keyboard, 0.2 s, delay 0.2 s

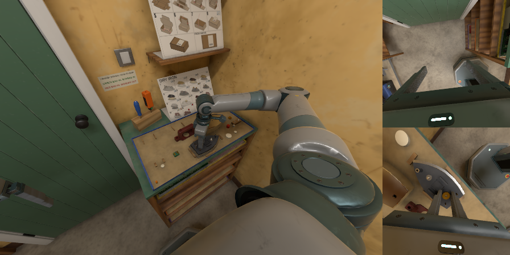R 58 561 443, 0 100 0, -33 0 -94, 28. L -533 479 90, 0 100 0, 83 0 56, 128. Base. Head -34 44. Camera 621, 0 70 71, 100 0 0

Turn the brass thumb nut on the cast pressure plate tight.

R> a1 w1 q24
